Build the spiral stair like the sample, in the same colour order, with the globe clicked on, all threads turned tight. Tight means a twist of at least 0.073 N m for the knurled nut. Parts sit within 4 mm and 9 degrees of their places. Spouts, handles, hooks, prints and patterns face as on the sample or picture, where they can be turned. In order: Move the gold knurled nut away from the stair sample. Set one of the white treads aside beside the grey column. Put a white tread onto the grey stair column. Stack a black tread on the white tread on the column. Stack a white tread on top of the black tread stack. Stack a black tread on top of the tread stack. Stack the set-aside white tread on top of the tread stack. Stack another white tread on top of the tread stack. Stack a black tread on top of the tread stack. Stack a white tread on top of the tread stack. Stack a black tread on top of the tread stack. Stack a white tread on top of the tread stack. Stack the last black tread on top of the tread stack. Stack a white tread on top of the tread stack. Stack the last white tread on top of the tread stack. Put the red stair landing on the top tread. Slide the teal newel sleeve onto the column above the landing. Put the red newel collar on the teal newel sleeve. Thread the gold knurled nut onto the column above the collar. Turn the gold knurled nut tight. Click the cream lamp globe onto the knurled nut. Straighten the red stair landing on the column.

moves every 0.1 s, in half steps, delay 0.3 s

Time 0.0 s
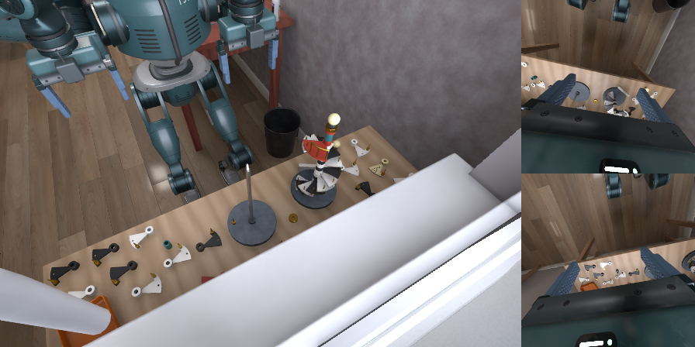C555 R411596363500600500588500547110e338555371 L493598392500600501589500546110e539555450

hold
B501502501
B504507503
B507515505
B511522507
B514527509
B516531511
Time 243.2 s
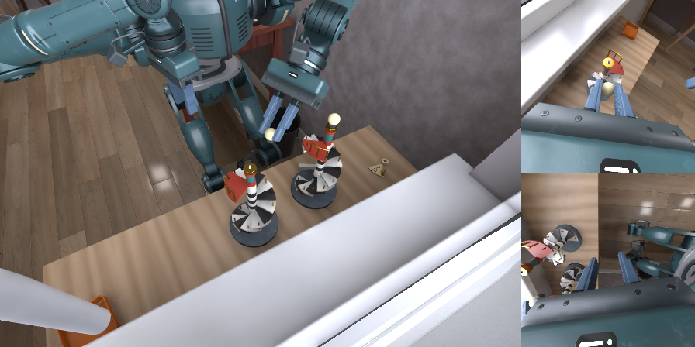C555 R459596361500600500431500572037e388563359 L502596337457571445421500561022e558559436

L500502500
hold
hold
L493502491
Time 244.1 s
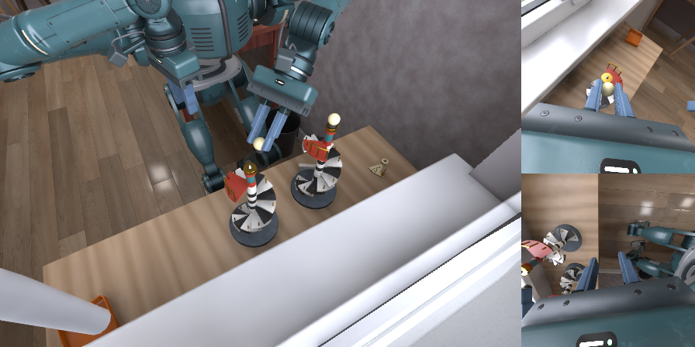C555 R459596361500600500431500572037e388563359 L498595331459571442418500558022e552558431

L495510492
L499510497
L500510500
L500508500
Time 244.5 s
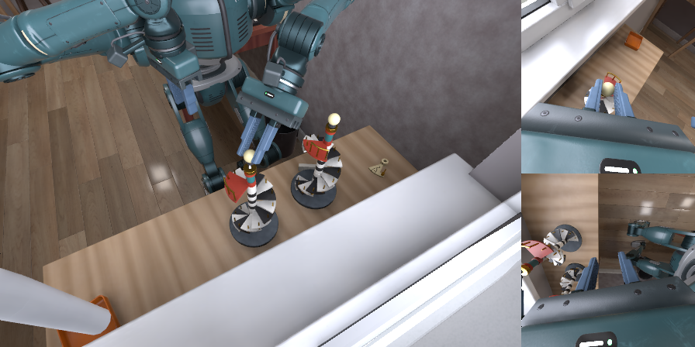C555 R459596361500600500431500572037e388563359 L494596325459571442419500558022e546561426

L500506500
hold
hold
L498506499
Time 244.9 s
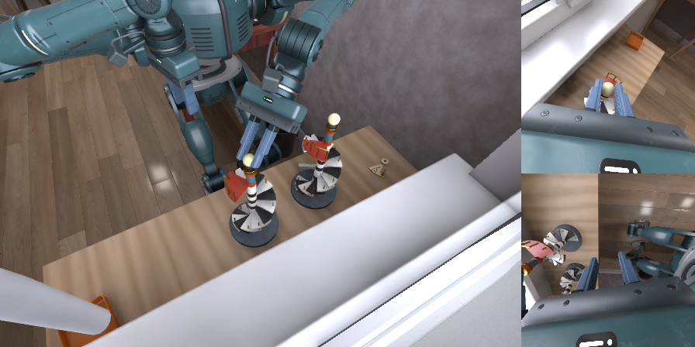C555 R459596361500600500431500572037e388563359 L494598324459571442418501558022e546562425

L499512497
L497518497502500501500
L497524497
L496530494
L496534494
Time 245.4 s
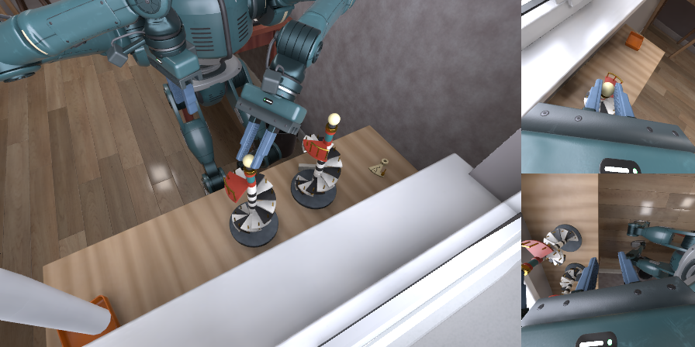C555 R459596361500600499431500572037e388563359 L494599324459570442418501558022e546562425

R500502496 L494534493
hold
hold
L495528496
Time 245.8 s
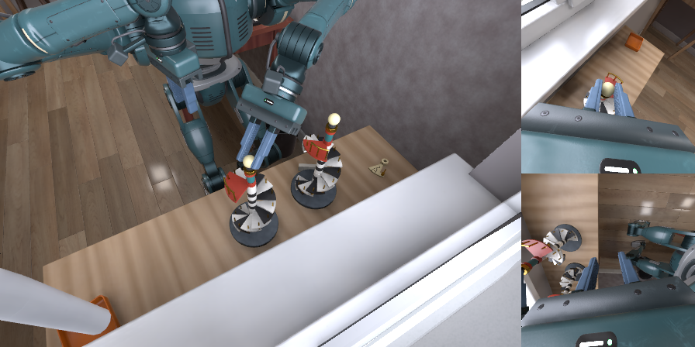C555 R459596362500600499431501572037e388563359 L494599324459569441418500558022e546563425

L497522497
L497514497
L498508499
L498500499
L499496502
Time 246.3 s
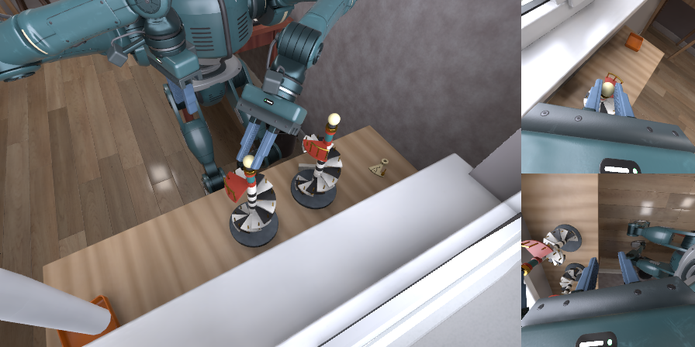C555 R459596361500600499431500572037e388564359 L494599324459570441418500558022e546562425

L499494502
hold
hold
L499496502
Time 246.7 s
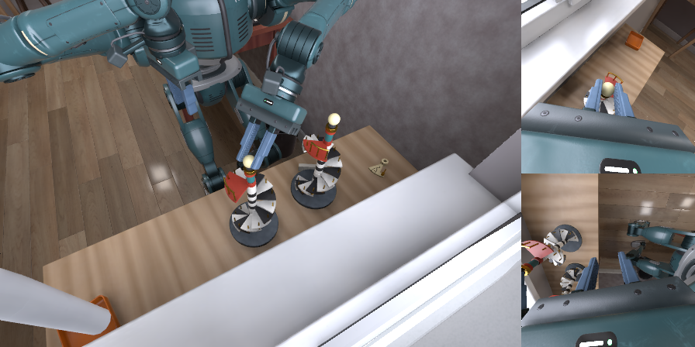C555 R459596361500600500431500572037e388564359 L494599324459571442418500558022e546562425

L499498502
hold
hold
L499498502500500500515
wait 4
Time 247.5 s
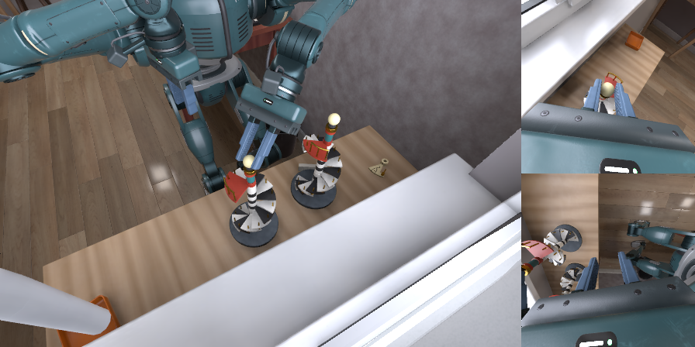C555 R459596361500600500431500572037e388563359 L493599324459570442418500558029e546562425

hold
hold
L502514501
L503526503
L503538503
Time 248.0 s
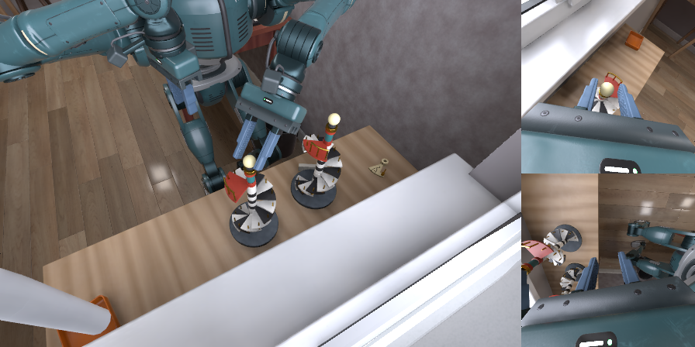C555 R459596361500600500431500572037e388563359 L493599324459571442418500558037e546562425

L504542501
L502544501
L500544500
L500538500e501508498
